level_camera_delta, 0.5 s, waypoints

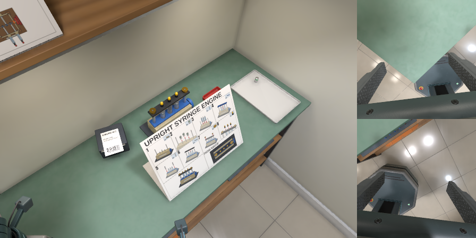R 18 764 18, 0 100 0, 100 0 2, 128. L -349 736 60, 0 100 0, 100 0 2, 128. Base. Camera 977, 0 83 56, 100 0 0

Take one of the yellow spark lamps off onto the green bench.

R499500500500500500500 L499500500500500500500 B517436550
